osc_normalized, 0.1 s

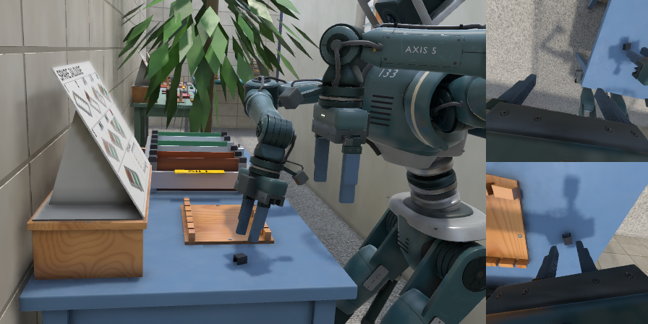R 428 153 63, 23 10 -97, -41 91 0, 34. L 338 362 224, 0 1 -100, 0 -100 -1, 110. Base. Camera 599 1048 417, -17 -96 -22, -99 16 5

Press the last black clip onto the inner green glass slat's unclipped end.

[0.000, 0.000, 0.000, 0.000, 0.000, 0.000, 0.38, 0.000, 0.000, 0.000, 0.000, 0.000, 0.000, -1.00, 0.000, 0.000, 0.000]
